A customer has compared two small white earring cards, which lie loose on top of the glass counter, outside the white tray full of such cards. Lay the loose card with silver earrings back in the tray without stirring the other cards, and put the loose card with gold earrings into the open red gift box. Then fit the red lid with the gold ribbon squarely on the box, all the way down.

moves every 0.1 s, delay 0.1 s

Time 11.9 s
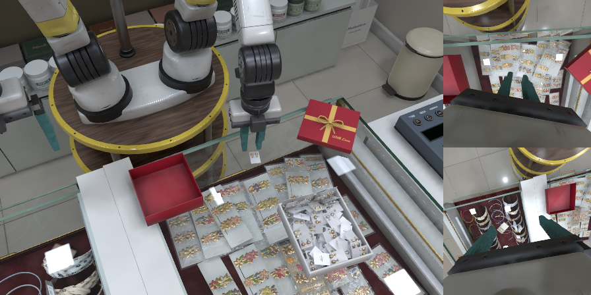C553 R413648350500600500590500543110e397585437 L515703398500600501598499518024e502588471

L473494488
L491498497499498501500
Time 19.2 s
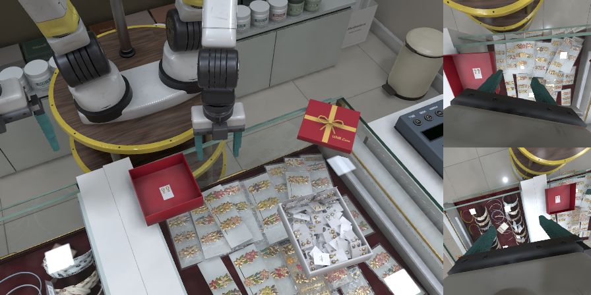C553 R413648350500600500590500543110e397585437 L504698393500600500600500509083e500587471

L547497525500509500500
L547497524500509499500
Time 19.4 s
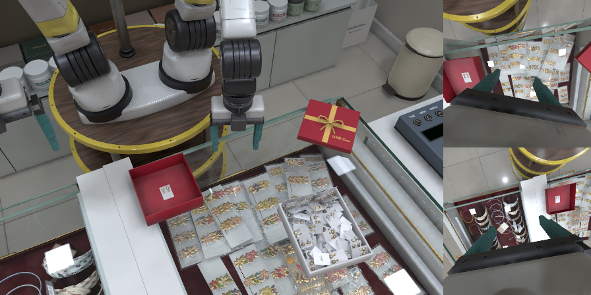C553 R413648350500600500590500543110e397585437 L515697398500600500600500502085e501587475

L547498524501509499500
L547499524501509500500
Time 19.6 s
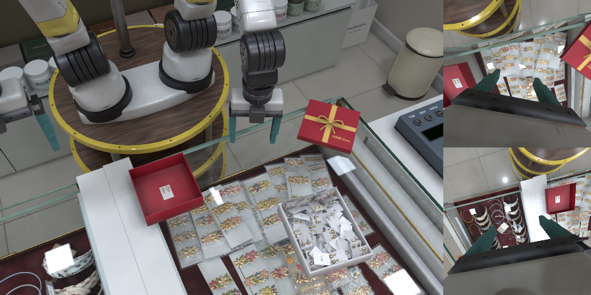C553 R413648350500600500590500543110e397585437 L523697402500600500600500497085e502587476

L547500524500509500500
L547501525500509499500
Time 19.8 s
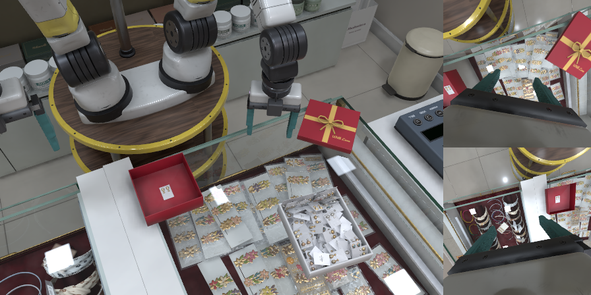C553 R413648350500600500590500543110e397585437 L536697408499600500599501488085e504587479

L547503525500509499500
L547504524500509499500
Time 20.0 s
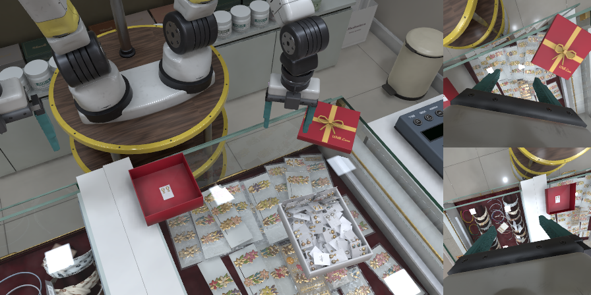C553 R413648351500600500590500543110e397585437 L547698413500600500598500481085e506587479

L546506524500509499500
L545508524500509500500
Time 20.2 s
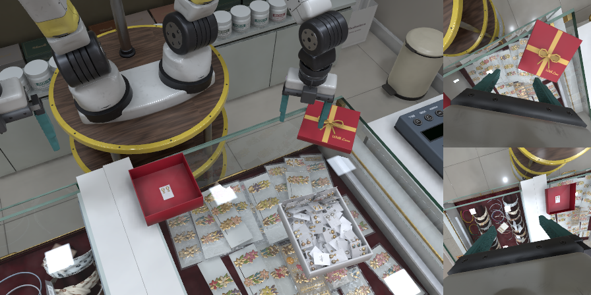C553 R413648351500600500590500543110e397585437 L555698417500600500597500476085e508588479

L542513522500508500500
L536516518500505499500
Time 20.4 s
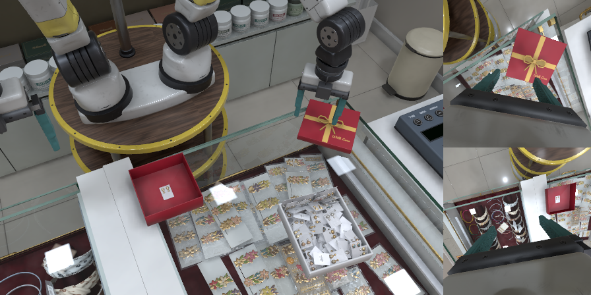C553 R413648351500600500590500543110e397585437 L567701423499600500595501468085e514590477

L523516512500502499500
L510513507
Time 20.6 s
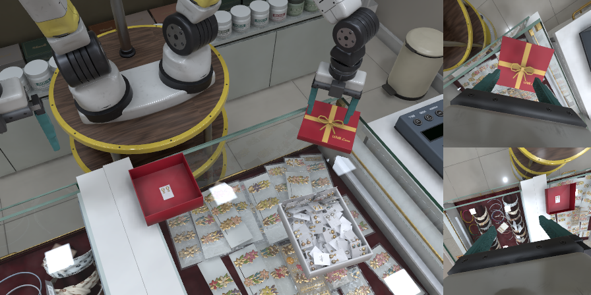C553 R413648351500600500590500543110e397585437 L573704426500600500594500465085e516591476

L503507503
hold
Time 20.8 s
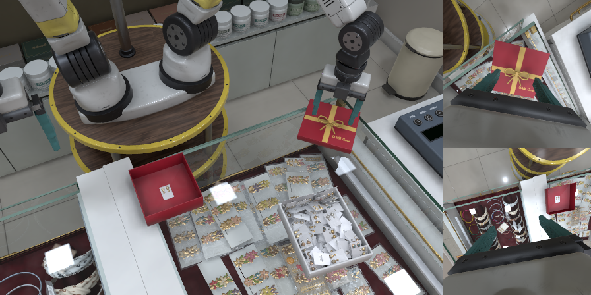C553 R413648351500600500590500543110e397585437 L576707428500600500594500465085e518592475

hold
L499499500
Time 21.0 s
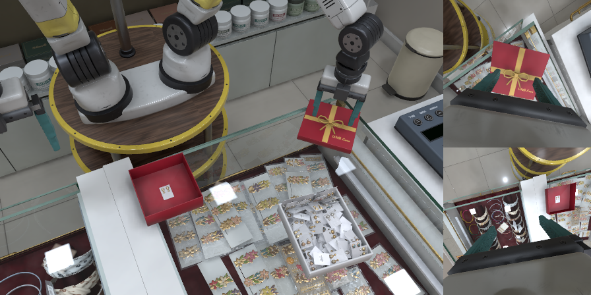C553 R413648351500600500590500543110e397585437 L576708428500600500594500465085e519593475

hold
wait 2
L498499500
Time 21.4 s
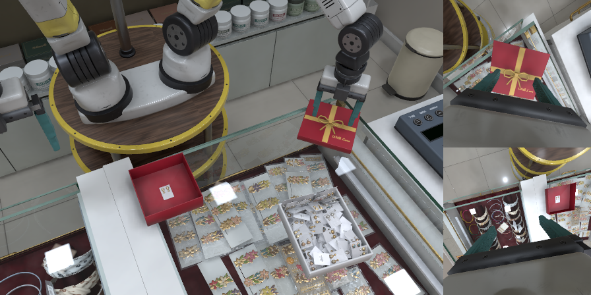C553 R413648351500600500590500543110e397585437 L576708428500600500594500465085e518593475

hold
hold
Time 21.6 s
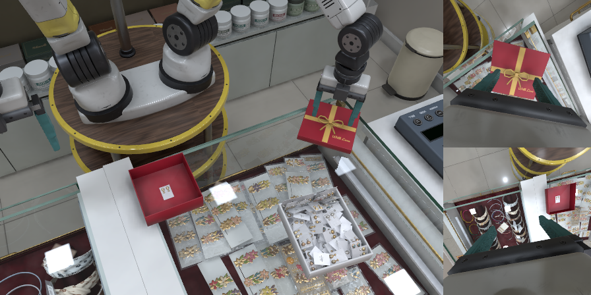C553 R413648351500600500590500543110e397585437 L576708427500600500594500465085e518593475

hold
L499508501
L499515501
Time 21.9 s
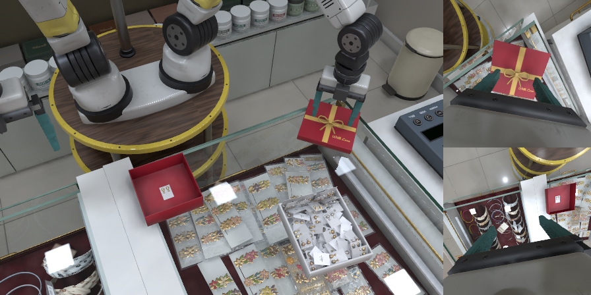C553 R413648351500600500590500543110e397585437 L576708427500600500594500465085e518592475

L499513501
L499508501
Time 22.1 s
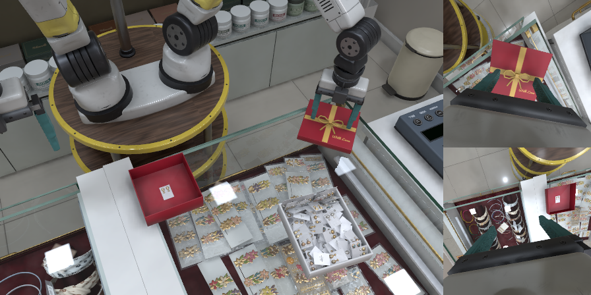C553 R413648351500600500590500543110e397585437 L576712427500600500594500465085e520594474

hold
hold
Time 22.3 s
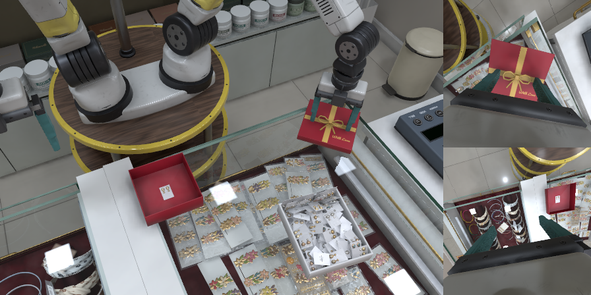C553 R413648351500600500590500543110e397585437 L576713427500600500594500465085e520594473

L500500501500500500486
hold
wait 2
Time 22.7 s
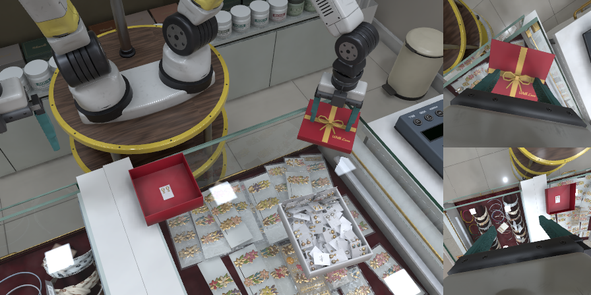C553 R413648351500600500590500543110e397585437 L576713428500600500594500465085e521594473

hold
hold
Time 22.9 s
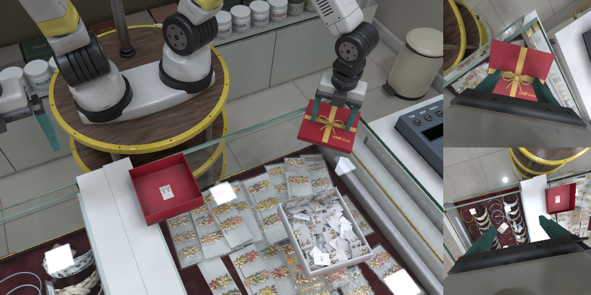C553 R413648351500600500590500543110e397585437 L576713428500600500594500465071e521594473

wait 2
L496492499500498500500
L491485497500496499500
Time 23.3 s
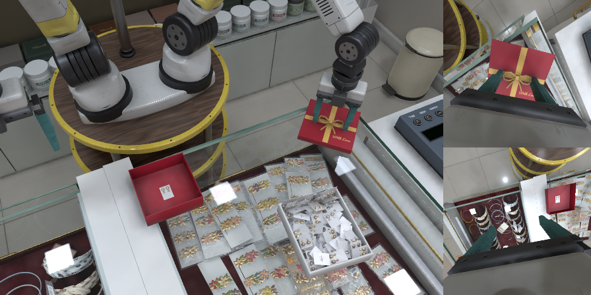C553 R413648351500600500590500543110e397585437 L576713428500600500594500465071e521594473

L477483490499493499500
L462484483499491499500
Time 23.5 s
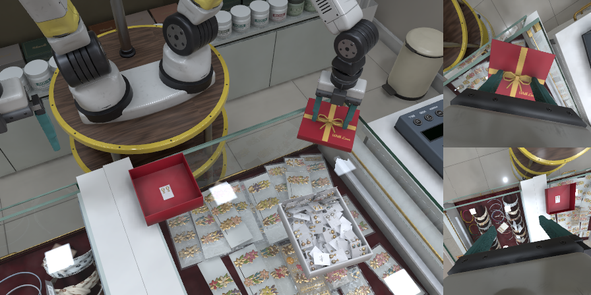C553 R413648351500600500590500543110e397585437 L573709426501600500595499469071e516591475

L454486478499490499500
L452488477499490499500
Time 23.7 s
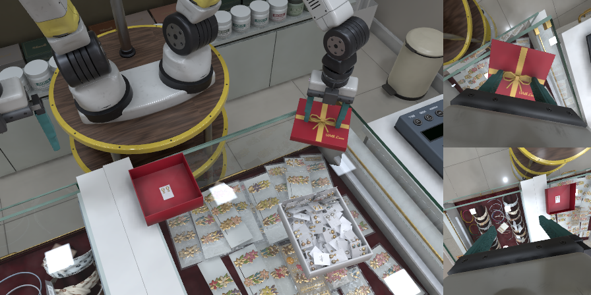C553 R413648351500600500590500543110e397585437 L566707423501600499597498474071e513590476

L452490478499490500500
L451490478499490500500
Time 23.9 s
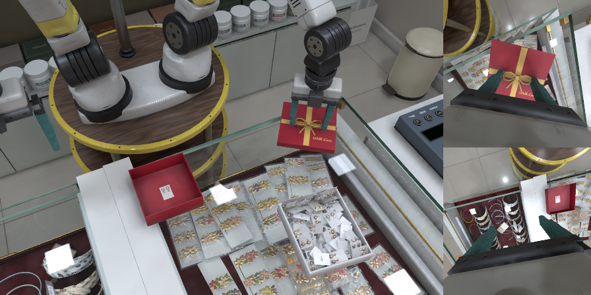C553 R413648351500600500590500543110e397585437 L553704416503600499599497484071e507588478

L451491477499490499500
L452491477499490499500
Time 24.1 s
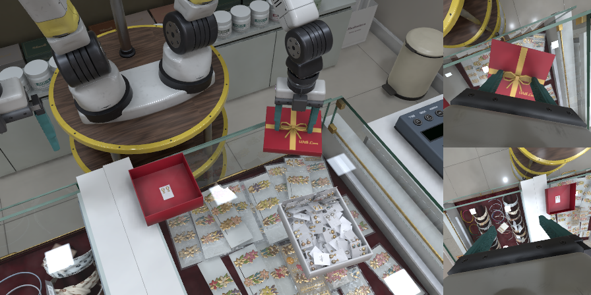C553 R413648351500600500590500543110e397585437 L542702411504600498600496492071e503587479

L451492478499490500500
L451493477499490500500
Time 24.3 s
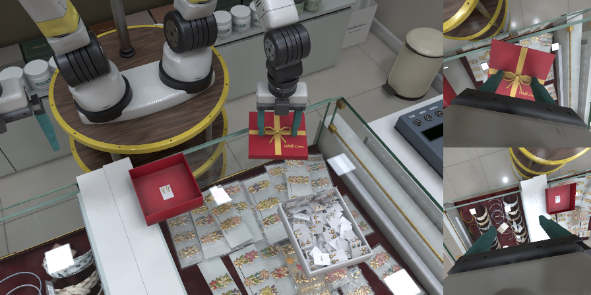C553 R413648350500600500590500543110e397585437 L534700407505600498600495497071e502586478

L452493477499490500500
L452493477499490500500
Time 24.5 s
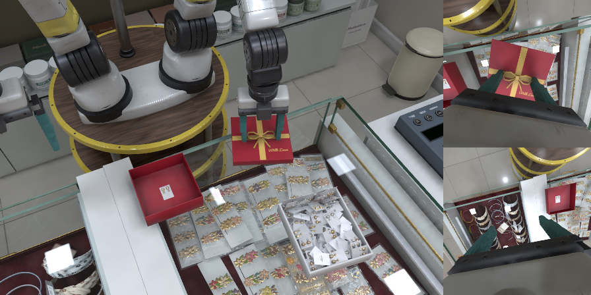C553 R413648351500600500590500543110e397585437 L523699402505600498600495505071e500586477

L451494477499490500500
L451495477498490499500
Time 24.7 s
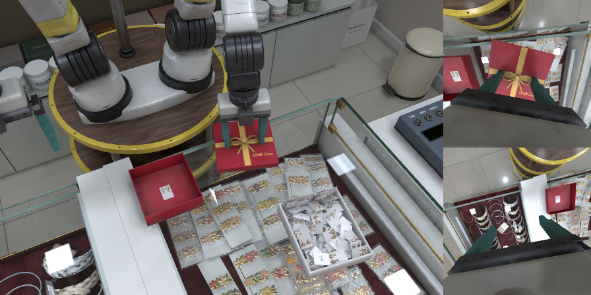C553 R413648350500600500590500543110e397585437 L510697396506600498599494515071e498586473

L451495478498490499500
L451496478499490500500
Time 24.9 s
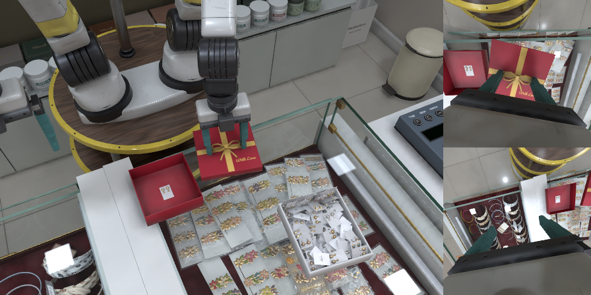C553 R413648350500600500590500543110e397585437 L502696392507600497598494520071e497586471

L451497477499490500500
L452499477499490499500
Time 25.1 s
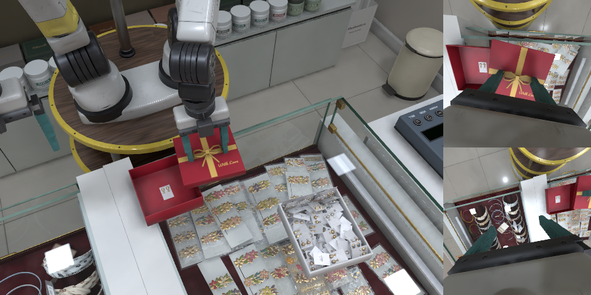C553 R413648350500600500590500543110e397585437 L488695385508600497595493530071e494588463

L454501479499492500500e492508470
L459503482499495500500
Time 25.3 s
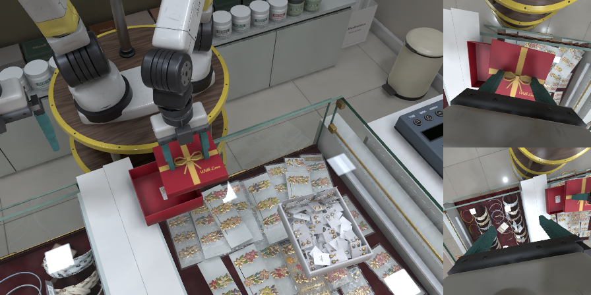C553 R413648350500600500590500543110e397585437 L480695381509600497593493535071e493588460

L472506487499497500500
L483508493
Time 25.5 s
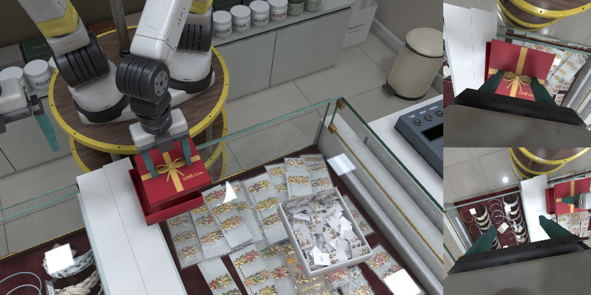C553 R413648350500600500590500543110e397585437 L470696377509600497592492539071e491590454

L493505498
hold
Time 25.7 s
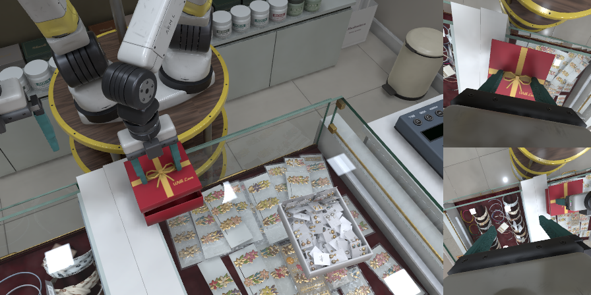C553 R412648350500600500590500543110e397585437 L466698375510599497591492540071e489591451

hold
hold
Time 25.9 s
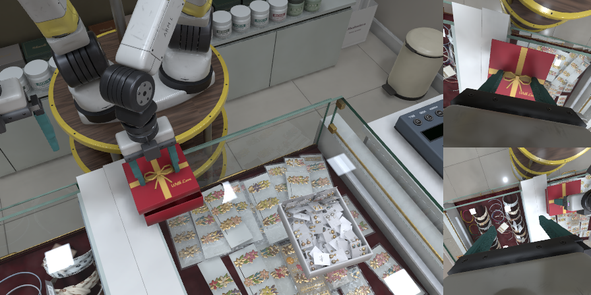C553 R412648350500600500590500543110e397585437 L466699375509600497591493540071e489592450

hold
hold
L502499502
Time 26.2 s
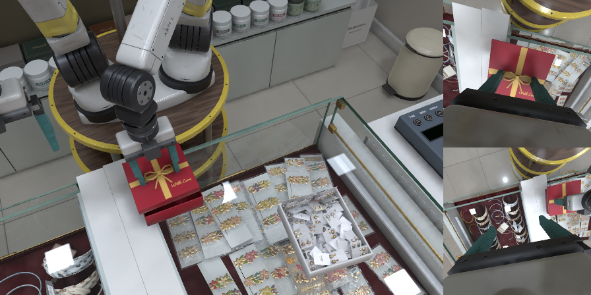C553 R412648350500600500590500543110e397585437 L466699375509600497591493540071e489591450

hold
hold
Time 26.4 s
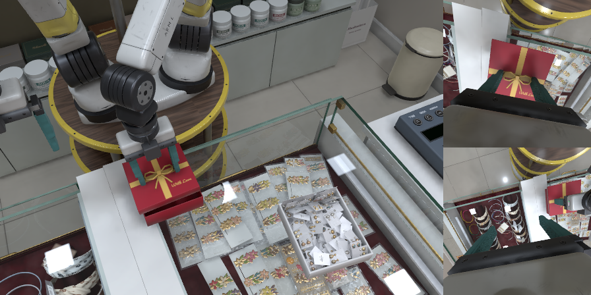C553 R412648350500600500590500543110e397585437 L466698375509600497591493540071e489591450

hold
L501501501
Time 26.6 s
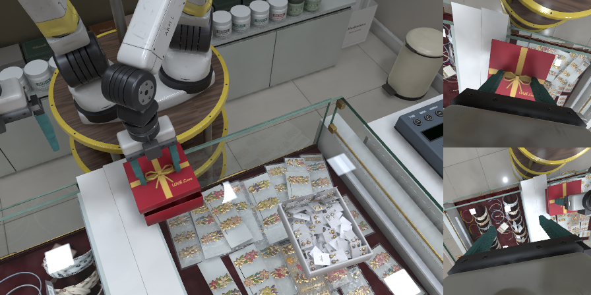C553 R413648350500600500590500543110e397585437 L466698375509600497591493540071e489591451

L501503501
L501504501
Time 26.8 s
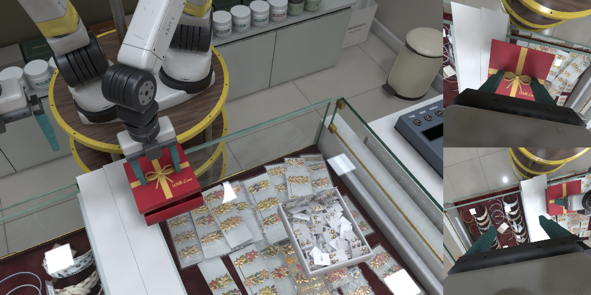C553 R413648350500600500590500543110e397585437 L466699375509600497591493540071e489591450

L501505501
L501504501
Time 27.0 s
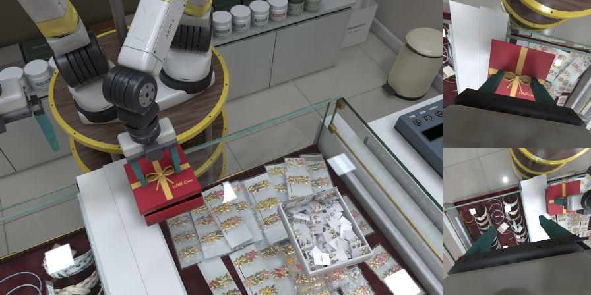C553 R413648350500600500590500543110e397585437 L466700375509600497591493540071e489592450

L503502500
L505500499
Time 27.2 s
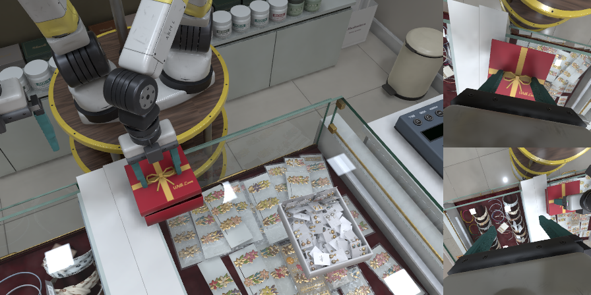C553 R412648350500600500590500543110e397585437 L467701375509600497591493540071e490592449

L505499499
L505500500500500501500
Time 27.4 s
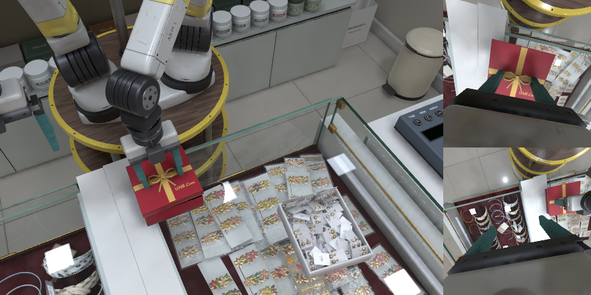C553 R413648350500600500590500543110e397585437 L468701374509600497591493540071e490592449

L504501500500500503500
L503501500501500504500
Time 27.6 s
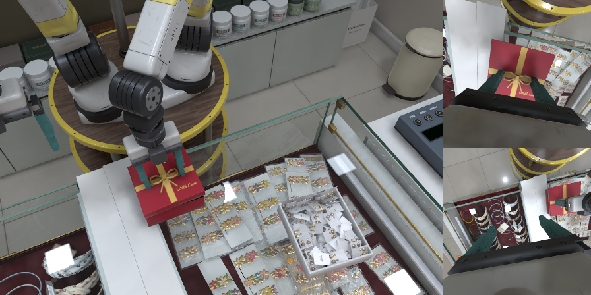C553 R412648350500600500590500543110e397585437 L469701374508600497591494540071e490592449

L503501500501500504500
L503502500501500504500
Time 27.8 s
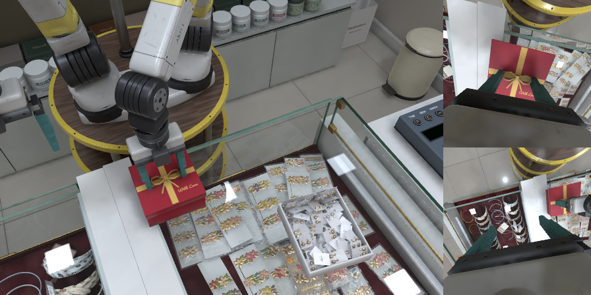C553 R413648350500600500590500543110e397585437 L470702373504600498591497540071e492593449

L502503501502500503500
L502504501501500503500
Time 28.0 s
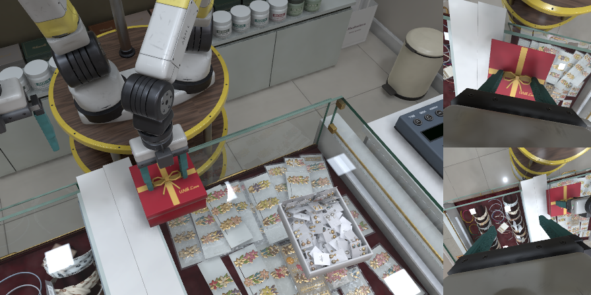C553 R413648350500600500590500543110e397585437 L470703373502600499592499540071e493593448

L501504501
L500503502
